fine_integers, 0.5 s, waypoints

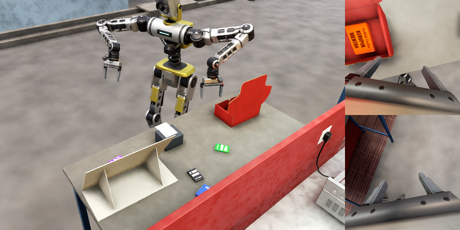R 414 -218 141, 39 10 -91, 27 -96 1, 85. L 215 431 152, 10 10 -99, 71 -70 0, 110. Base. Camera 1643 1065 1117, -68 -43 -59, -56 83 3
41366,-21792,14114,-29985,-4069,-6363,8459,21467,43128,15234,-28461,-11860,-2054,10983,0,0,0

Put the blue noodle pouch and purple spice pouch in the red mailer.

41490,-21740,13995,-29995,-4072,-6342,8459,21518,43192,15184,-28459,-11856,-2029,10983,13576,19,65
